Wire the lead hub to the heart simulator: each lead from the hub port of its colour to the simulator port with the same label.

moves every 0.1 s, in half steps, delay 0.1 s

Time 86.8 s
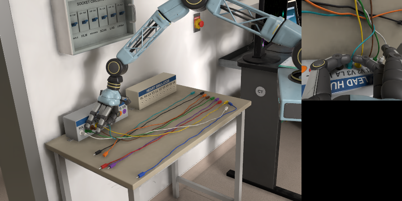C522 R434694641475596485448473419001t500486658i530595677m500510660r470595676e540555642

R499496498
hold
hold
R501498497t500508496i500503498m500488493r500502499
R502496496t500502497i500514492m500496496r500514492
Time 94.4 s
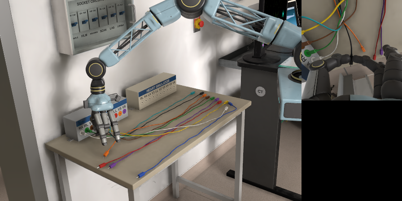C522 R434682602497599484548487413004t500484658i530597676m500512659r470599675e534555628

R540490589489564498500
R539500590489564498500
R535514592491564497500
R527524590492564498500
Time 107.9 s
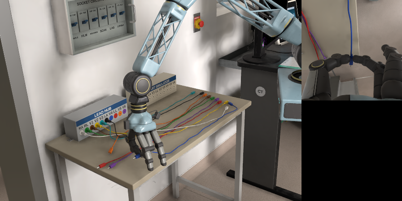C522 R475684557498599487559491420004t500484657i530595676m500512660r470594676e544530606

R475470623492546498500
R474480626492548498500
R472488627493548500500
R474496626493548500500
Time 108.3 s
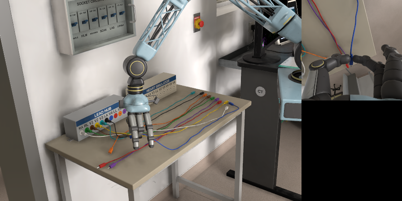C522 R470677580494598483531485406004t500484657i530595676m500512660r470594676e550526619

R472500627493548500500
R470506627493548500500
R468512625493546500500
R470518624493546500500
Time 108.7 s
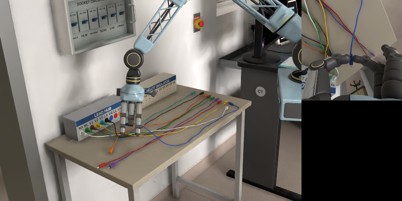C522 R464677605488597481498480402004t500484657i530595676m500512660r470594676e553528632

R467524623493548500500
R465528620493548500500
R463534609493546500500
R465538598493542500500
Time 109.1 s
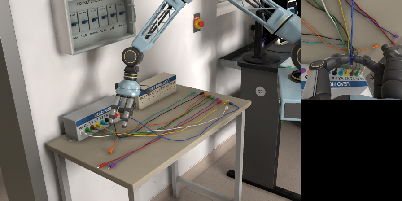C522 R458681630482596480466475409004t500484657i530595676m500512660r470594676e553534642

R467542580496532501500
R469542562498522501500
R473538542500512500500
R479530526
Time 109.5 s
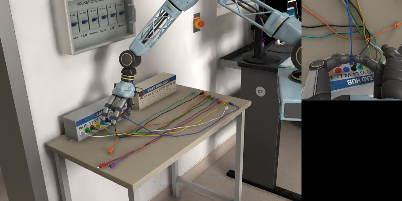C522 R451689647478596481446472421004t500484657i530595676m500512660r470594676e550545649

R487522516501502502500
R490510509
hold
R497498502
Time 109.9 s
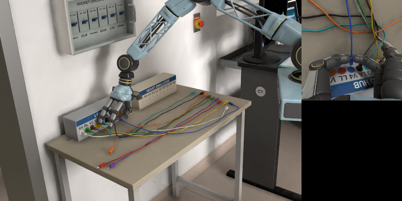C522 R447694651478596482443472422004t500484657i530595676m500512660r470594676e548550651

hold
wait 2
R497498499500498500500
R494498502500496500500e494504494
R492500506
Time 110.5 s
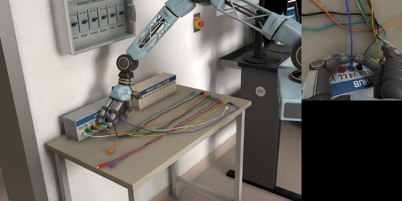C522 R447694652478596482444472422004t500484657i530595676m500512660r470594676e547550651

R490500507500498500500
R491500508
R491500508
R491500508
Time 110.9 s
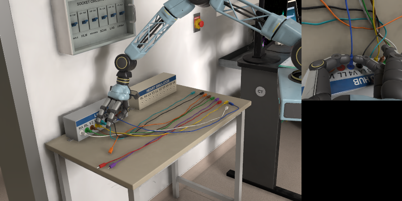C522 R445694653478596481445472421004t500484657i530595676m500512660r470594676e546552650

R488500508
R490500509
R490500507
hold
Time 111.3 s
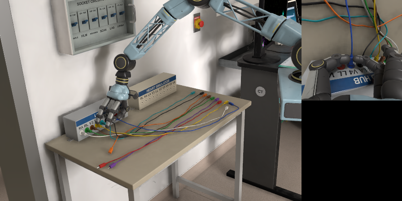C522 R444694654478596481446472421004t500484657i530595676m500512660r470595676e546553651

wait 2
R493498504t500507496m500489494
Rt500499500m500499500
R497500502m500500501
R500500500t500499500m500501500
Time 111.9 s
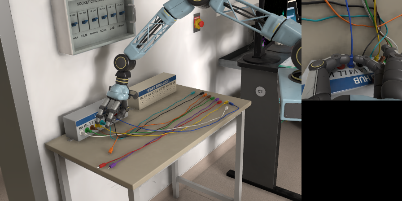C522 R444694654478596482446472420007t500483657i530595676m500513660r470594676e546553651

Rt500499500
R502500499t500499500i500502499m500501499r500502499
R503502491t500496500i500504498m500504499r500505498
R506502484t500498500m500502499r500506498
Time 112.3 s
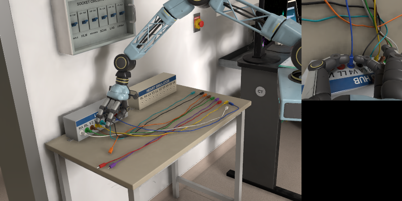C522 R444694654478596482446472421009t500482657i530595676m500515660r470595676e546553651

R508502483504498502500t500499500m500501500r500504498
R509498489506494506500t500502500i500527482m500498500r500527482
R507500493t500506501i500527482m500496501r500525483
Rm500495500
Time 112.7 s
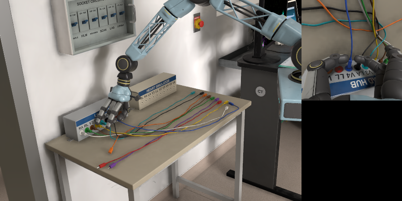C522 R446694651476596484448473419010t500482657i530616664m500515660r470617663e547550649

Rm500495500
R498498501t500499500m500495500
R498496504m500495500
R494496506t500500499m500499499
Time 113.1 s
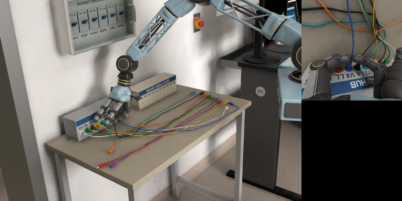C522 R445694651476596484448473419002t500484658i530624657m500509660r470624657e547550649

R491496508t500504498i500497503m500497497r500497503
R486496512t500507497i500493506m500493495r500493506
R481496515501500502500t500509495m500489493
R477496520i500492506r500492506
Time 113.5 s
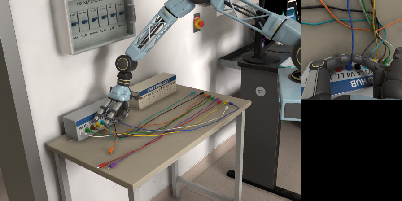C522 R444694652476596483448473419000t500485658i530619662m500508659r470619662e546551649

R480496516t500509496i500492506m500489494r500492506
R481494515i500492506r500492506
R487494509i500492505r500492505
R494496502i500492505r500492505
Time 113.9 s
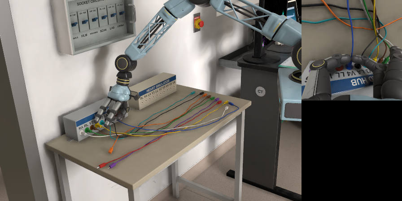C522 R444694652476596483448473419000t500486658i530612667m500508659r470611668e546552650

R497498499t500509495i500492505m500488493r500492505
R499500498i500492505r500492505
Ri500492504r500493504
hold
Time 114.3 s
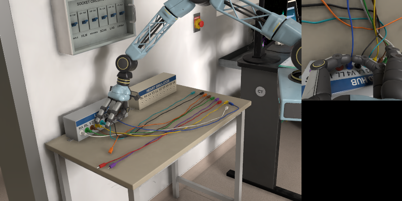C522 R444694652475596484448473419000t500486658i530602673m500508659r470602673e546550650

R499498498
Ri500496501r500498501
hold
Rt500507495i500501500m500490494r500501499
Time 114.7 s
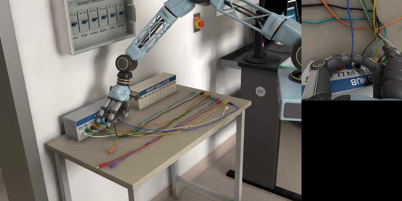C522 R444694652475596484448473419000t500486658i530595676m500508659r470598675e547550649

R501498497t500502498i500513494m500498498r500512493
R503494498t500496500i500522487m500507501r500516490
R508488497t500494500i500517489m500510501r500516490
R510478493t500493501i500516489m500511502r500516489
R512470485500498500500t500495500i500512491m500506501r500513490
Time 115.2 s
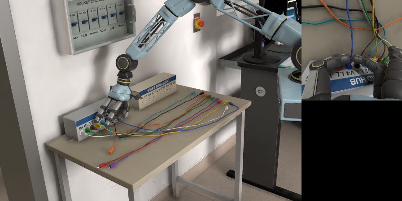C522 R445693651475596484448473419005t500484658i530613666m500512659r470612667e547549649

R508466468502490499500t500498500
R504468449504478499500
R500474425506466498500
R495480407508458497500
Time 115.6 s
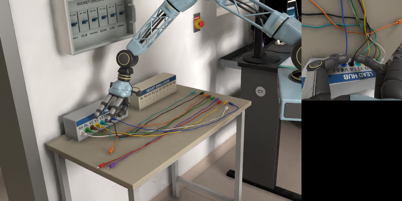C522 R447686646476596483454474415015t500479658i530625657m500518660r470625657e549544647

R490486391509450499500
R486492382511446498500
R484496380511444498500
R482498377511442498500
